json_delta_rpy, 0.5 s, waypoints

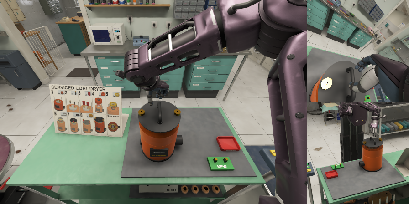R 494 -43 345, -1 0 -100, 78 -62 -1, 38, tips 13 16 104, 20 66 105, 5 67 105, -8 34 55, -18 33 50. Base. Camera 135 -8 653, 75 -6 -66, -8 -100 0

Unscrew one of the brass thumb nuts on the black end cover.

{"arm": {"position": {"x": 3.5, "y": 55.2, "z": 1.0}, "rotation": {"roll": -0.1, "pitch": -0.3, "yaw": -20.6}, "grip": 0.49, "thumb": {"thumb_x": -0.5, "thumb_y": -2.7, "thumb_z": 0.3}, "index": {"index_x": 0.0, "index_y": -0.9, "index_z": -0.2}, "middle": {"middle_x": 0.0, "middle_y": -1.1, "middle_z": 0.5}, "ring": {"ring_x": 0.0, "ring_y": 0.0, "ring_z": 0.8}, "little": {"little_x": 0.4, "little_y": 0.2, "little_z": -0.2}}, "base": {"forward": 0.1, "left": 0.0, "turn_left": 0.0}}
